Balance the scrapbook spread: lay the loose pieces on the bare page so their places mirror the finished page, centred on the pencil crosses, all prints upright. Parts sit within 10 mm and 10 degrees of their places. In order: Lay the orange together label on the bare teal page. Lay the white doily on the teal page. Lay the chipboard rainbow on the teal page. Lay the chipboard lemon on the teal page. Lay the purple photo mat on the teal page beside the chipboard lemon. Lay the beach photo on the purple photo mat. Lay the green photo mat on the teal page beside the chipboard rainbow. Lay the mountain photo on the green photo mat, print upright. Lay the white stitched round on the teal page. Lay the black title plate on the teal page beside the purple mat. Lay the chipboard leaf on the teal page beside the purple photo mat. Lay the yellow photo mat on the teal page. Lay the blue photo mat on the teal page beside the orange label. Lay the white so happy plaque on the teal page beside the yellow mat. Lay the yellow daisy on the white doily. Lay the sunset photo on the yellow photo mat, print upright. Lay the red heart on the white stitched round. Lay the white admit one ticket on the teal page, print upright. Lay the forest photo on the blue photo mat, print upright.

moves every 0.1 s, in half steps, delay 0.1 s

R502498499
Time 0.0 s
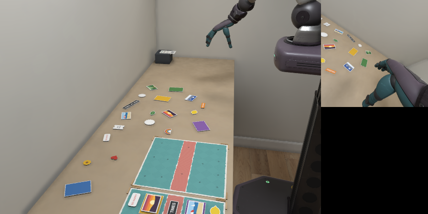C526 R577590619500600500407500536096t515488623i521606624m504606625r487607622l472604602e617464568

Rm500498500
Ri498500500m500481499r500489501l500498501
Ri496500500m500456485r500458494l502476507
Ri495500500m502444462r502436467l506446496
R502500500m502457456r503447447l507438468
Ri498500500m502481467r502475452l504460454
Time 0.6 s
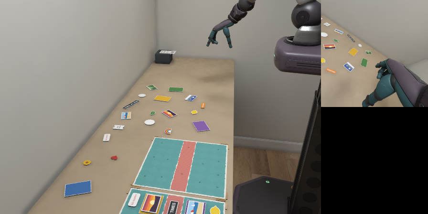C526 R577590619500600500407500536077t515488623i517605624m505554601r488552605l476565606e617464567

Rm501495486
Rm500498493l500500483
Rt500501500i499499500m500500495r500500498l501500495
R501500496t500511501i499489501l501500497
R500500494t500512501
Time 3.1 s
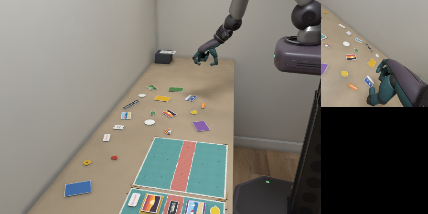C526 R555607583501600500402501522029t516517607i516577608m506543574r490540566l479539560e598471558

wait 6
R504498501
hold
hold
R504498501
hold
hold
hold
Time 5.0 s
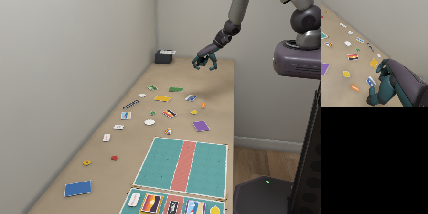C526 R554613582500600500402500522029t516517607i516577608m506543574r490540566l479539560e596476556

R502564500e489564501
R502560500e494560500
R502554500e500556500
R504554501e500556500
R502556500e500556500
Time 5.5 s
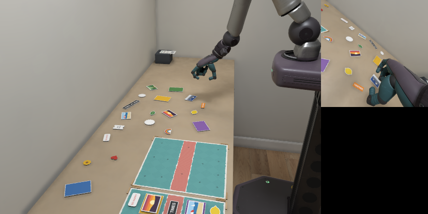C526 R554625582500600500402500522029t516517607i516577608m506543574r490540566l479539560e594489557

R502556500e500558500
R502556500e500558500
R502556500e500558500
R502556500e500556500
R502554500e500556500
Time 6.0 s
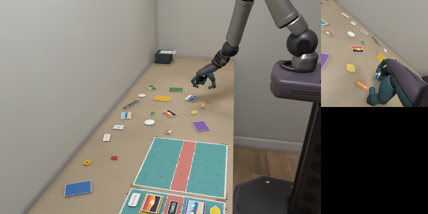C526 R554637582500600500402500522029t516517607i516577608m506543574r490540566l479539560e594500557

R502552500e500554500
R502550500e502552500
R502550500e502552500
R502552500e502554500
R502554500e500556500
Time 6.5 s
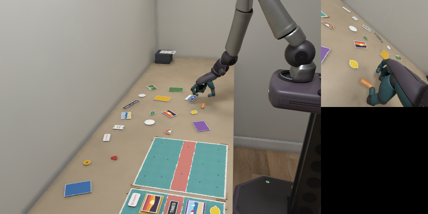C526 R554648582500600500402500522029t516517607i516577608m506543574r490540566l479539560e594511557

R502552500e504554499
R502542500e513546497
R502530500e513534499
hold
hold
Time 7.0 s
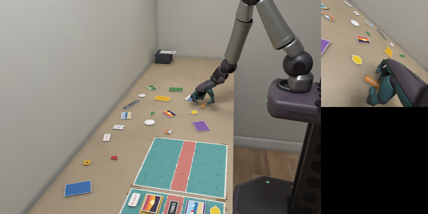C526 R554657582500600500402500522029t516517607i516577608m506543574r490540566l479539560e596521556

hold
hold
R502504499
R504508499502500500500
R504512499
R504514501
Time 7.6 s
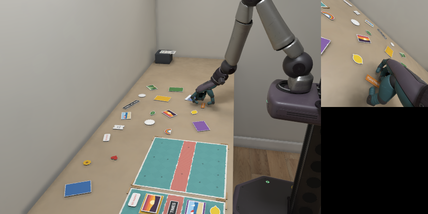C526 R554658582500600500402500521029t516517607i516577608m506543574r490540566l479539560e596523556

R502514500
R502514500
R502514500
R502514500
R502514500
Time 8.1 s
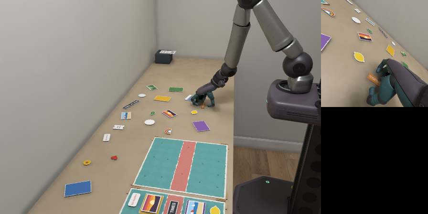C526 R554661582500600500402500522029t516516607i516577607m506543574r490540566l479539560e592525556

R502498500
hold
hold
Ri500501500
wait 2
R502500500500502500500t501506499i501490500
Rt501512499i501488500
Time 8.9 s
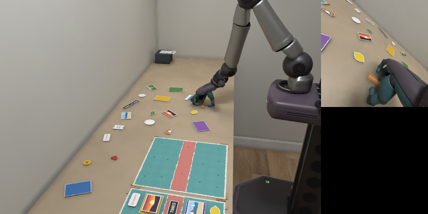C526 R554661582500600500402500522029t516516607i516578607m506543574r490540566l479539560e592525556

R502502499t501513499i501488500
Rt500502500i500495500
Rt500497500i500495500
Ri500495500
Rt500493500i501495500
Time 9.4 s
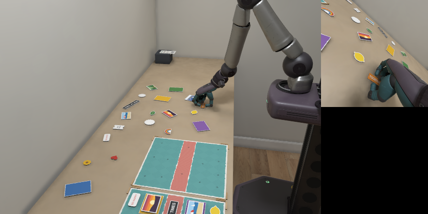C526 R554661581500600500403500522014t517525606i517565608m506543574r490540566l479539560e592525556

Ri501495500
Ri501495500
Ri500495500
Ri500496500
Ri500496500
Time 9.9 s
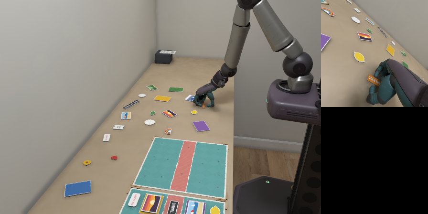C526 R555661581500600500403500522017t517519606i519558607m506543574r490540566l479539560e592525556

Ri501496500
Ri501496500
Rt500501500i500499500
Rt500504499i500498499m500500499r500500499l500500499
Rt500507499i500497498m500500497r500500497l500500497
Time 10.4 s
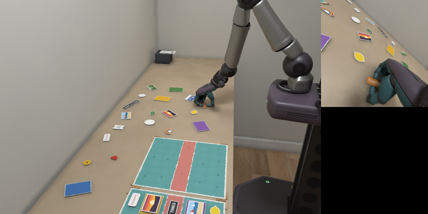C526 R555661581500600500403500522014t517519606i519553607m506543574r490540566l479539560e592525556

Rt500507499i501495498l501500497
R502496500t500506499i501495498m500500497r500500497
R500492500i501494497m500500497r500500497l501501498
R500486502i501493496m500500497l501500498
R500480502m500500497r500500497l500500498
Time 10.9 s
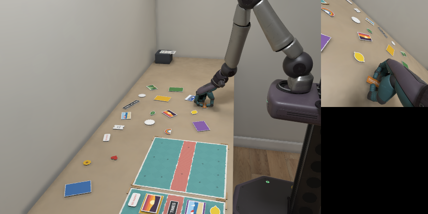C526 R555661581500600500403500522009t517525607i519554608m506543570r490540562l479540556e592525556

R502482500m500500497r500500497l500500498
hold
Rm500500497r500501497l500501498
R502498500
hold
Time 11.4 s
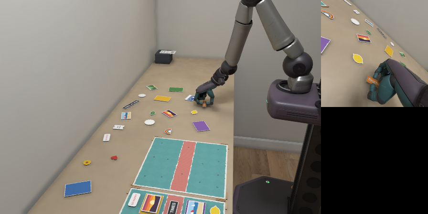C526 R554658581500600500403500522009t517525607i519554609m506543566r490540558l479540553e595523556

Rm500501498r500501499l500501498
R501492496
R497478489498500500500
R484468467m500501499r499502499
R466464438
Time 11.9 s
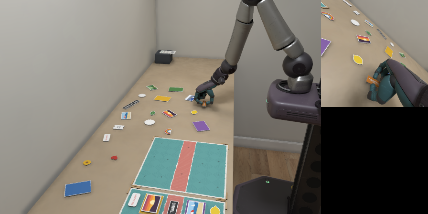C526 R554657581500600500403500522009t517525607i519554609m506544563r490541557l478542551e596522555

R446468404
R429472375
R421478356
R415480346
R416486343
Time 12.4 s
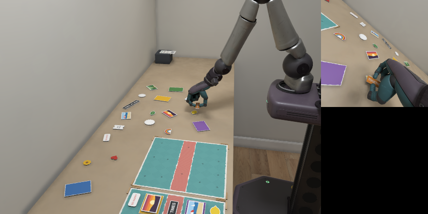C526 R542651559500600500403501523010t517525607i519554609m506545562r490543556l478542551e600518541

R414488342
R416494343
R414496342
R416500345
R414504344
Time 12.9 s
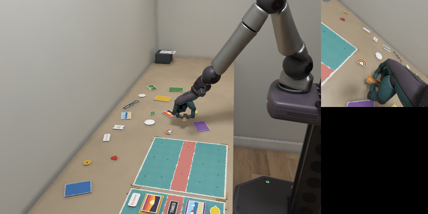C526 R524649527501600500403501523010t517525607i519554609m506545562r490543556l478542551e599524514

R416508345
R416512345
R416514345e490584409
R417516347e485590422
R424518359e481590435
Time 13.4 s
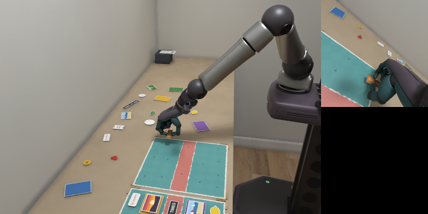C526 R506652495501600500403501522010t517525607i519554609m506545562r490543556l478542551e599538492

R436520379t498502498i502492495e480586448
R451522409e481572462
R469522443e484554475
R485518469t499505498i500490494e487536486
R495510488
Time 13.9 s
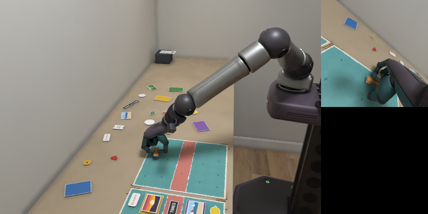C526 R494656474501600500403501523010t517524607i522553608m506545562r490543556l478542551e595554482

hold
R502500500500500502500
hold
hold
R502506500
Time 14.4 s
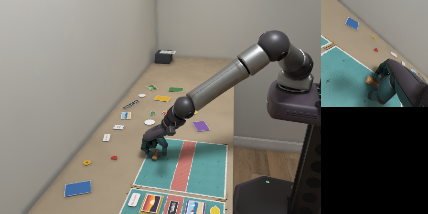C526 R494658473500600500403500523009t517525609i519553608m506545562r490543556l478542551e594556481

R502514500
R502516500
R501514502t499504498i501493496
Rt500501499i501498499
Rt500499500i500501500
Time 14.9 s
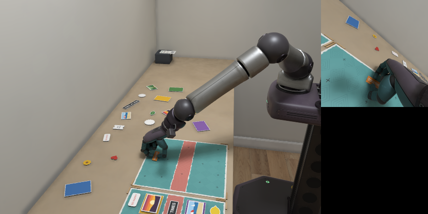C526 R494660473500600500403500522009t516525609i519553609m506545562r490543556l478542551e594557480

Rt500496500i500503500
Rt499495501i499504500
Rt499496500
R504498501
Rt500497500
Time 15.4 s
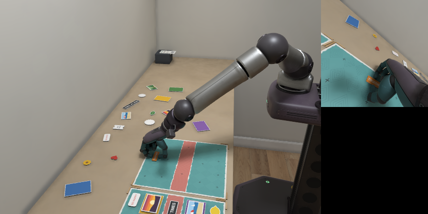C526 R494660473500600500403500523015t516521608i518557609m506545562r490543556l478542551e593558481

hold
R502496500
hold
R502496500t500499501
hold
Rt500501500i500501499m500500501
hold
Ri500501500
Rt501505499i499506500m500499505r500499502l500499501
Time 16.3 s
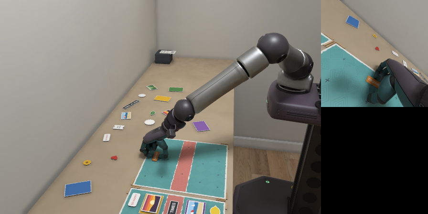C526 R494660473500600500403500522017t516520608i518558608m506545563r490543556l478542551e594558480

R502492500t501508499m500500506r500498506l501498505
R502484500t501509498m500500506r500499505l500499504
R503470505t499494499i498514499m500500506r501497505l501499506
R501456513t498489500i498514500m500499504r501498504
R500450533t499491500i499511499m500499504l501499504
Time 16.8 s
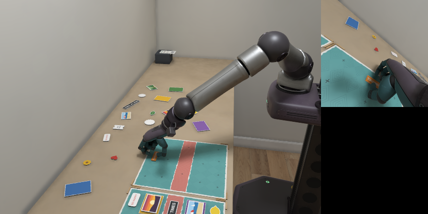C526 R494658473500600500403500522018t517524607i517570608m506544571r490540562l478540556e594556481

R496450563500502500500t499491504i499508504r500500502l500500502
R491458599500504500500
R488466627500506500500i499504504r499501501l500500501
R486474645
R486482653500506500500r500501501
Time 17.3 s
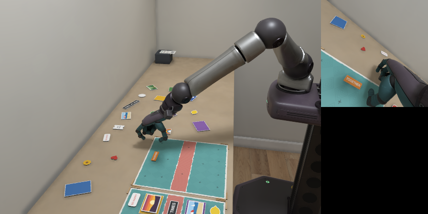C526 R492649490500600500403500525035t515512611i515581612m506544574r490540565l478539559e593547489

R487490658500506500500
R487498658500506500500
R488504652500506500500
R488512645500506500500
R490518628
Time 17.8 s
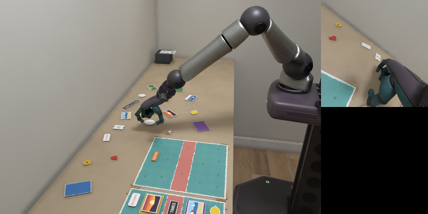C526 R489648521500600500404500528036t515512611i515582612m506544574r490540566l479539560e585540507

R492524603500504500500
R494528573
R497530545
R500526525
R501516511
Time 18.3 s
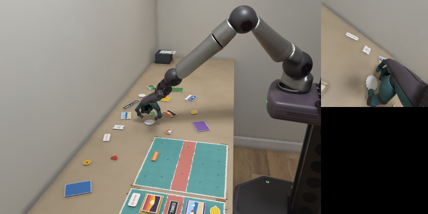C526 R487654538500600500405500530036t515512611i515582612m506544574r490540566l479539560e578541520

hold
hold
hold
R504508501
R504518501
R504524501
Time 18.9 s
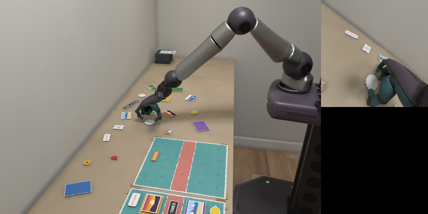C526 R487656539500600500405500530036t515512611i515582612m506544574r490540566l479539560e577543521

R502522500t500502498i500498498
R501518502t500504500i500496500m500500499l500500499
R503514503t501505496i501496496m500500501l501500500
R502510500t501506499i500500499m500500501
Rt500501500i500498499m500500499r500500499l500500499
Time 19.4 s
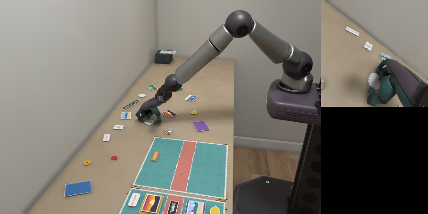C526 R487660539500600500405500530029t516516609i516578610m506543574r490540566l479539559e575545521

R502504500t500502500i501497499m500500497r500500497l500500498
Rl500500497
Rm500500497r500500497
Rt501503498i500497498m500500497r500500497l500500498
Rt501504498m500500497l500501498
R502500500m500500497r499501498
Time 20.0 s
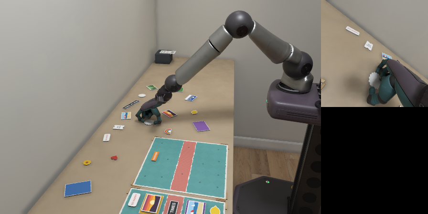C526 R487661539500600500405500530028t516517608i516576608m506544570r491540562l479539556e575546521

R504496501t501505499i501496500
R502490500l500500499
R502482500
R502478500
R502480500t500505499i500494498m500500499r500501499
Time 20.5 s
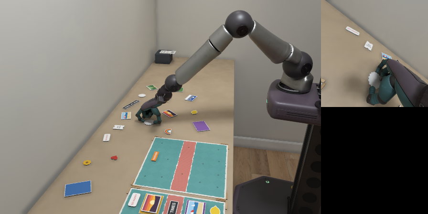C526 R487660539500600500405500530027t516518607i517576608m506544568r490541560l478540555e575545521

Rt500506499m500501498r500501498l501501499
hold
Rt500507499i501493498m500501498r500501498l500501498
hold
Rt500507498m500500498r500501498l500501498
R505488497
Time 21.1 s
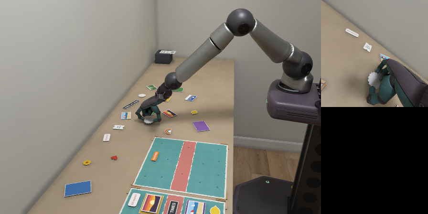C526 R487658539500600500405500530028t516518607i516576608m506545565r490542558l478541552e576544521

R510470492
R525456473501502502500
R547454444501504502500
R572462411502506500500
R593472385500508500500
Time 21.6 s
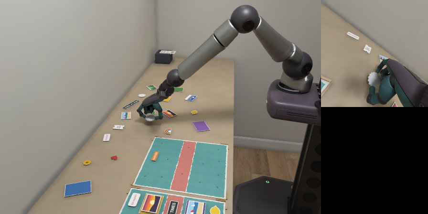C526 R490653536500600500405500531027t516518607i516576608m506545564r490543557l478542551e580540517

R605484372500508500500
R612494365500508500500
R612502365500508500500
R612510365500508500500
R604518376500508500500
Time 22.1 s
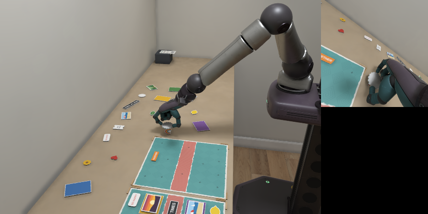C526 R510650510499600500407499536027t516518607i516576608m506545564r490543557l478542551e600537491

R590526391500508500500
R568530418
R544534447
R523534473
R511532490
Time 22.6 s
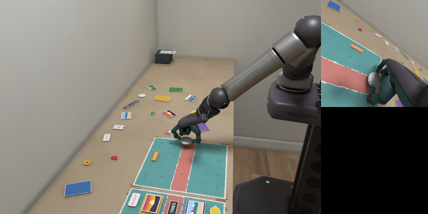C526 R527655490499600500409499541027t516518607i516576608m506545564r490543557l478542551e619544473

R503526497
R502520500
Rt500503499i501496499
Rt501500500i500499500
Rt500498501i500502500
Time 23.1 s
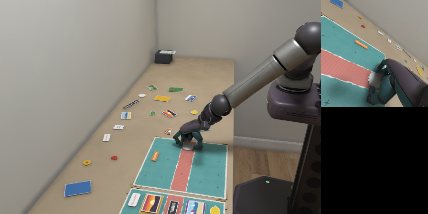C526 R528660488499600500409499541027t517518607i516576608m506545564r490543557l478542551e619548471

Rt499496502i499504502
hold
Rm500500501
Rr500500501l500500501
hold
R501498502t500499501
R501496502
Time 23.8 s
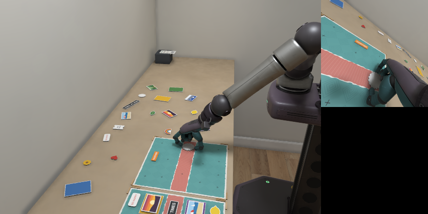C526 R528660488499600500409499541032t516515609i515579610m506545564r490543557l478542552e619548471

R501494502
Rt500499500
Rm500499501r500499501l500499501
R502498500m500499505r500498503
Ri500499500m500500506r500499503l501498503
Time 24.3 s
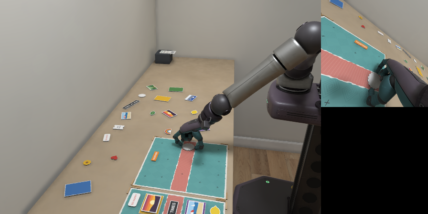C526 R528660488499600500409499541033t516514609i515580610m506544565r490542558l478542553e619548471

Rm500500506
R502498500m500500505r500498504l501497504
R502490500i500500499l501498503
R500480502t500505497i501496497m500500503r500499505l500500504
R498464508i501496498
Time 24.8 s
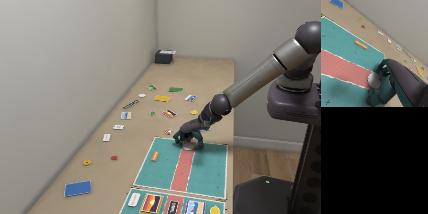C526 R528659488499600500409499541033t516514609i515579609m506544573r490539564l479538557e619547471

R492456516500498498500i501496499m500500501l500501502
R478456538500492498500t500503500
R462464561500486500500t500502500i500498499m500500499r500500499l501500500
R445476587500480500500t501503500i500497500m500500499r500501500
R435488603500478500500t500500499i500498499
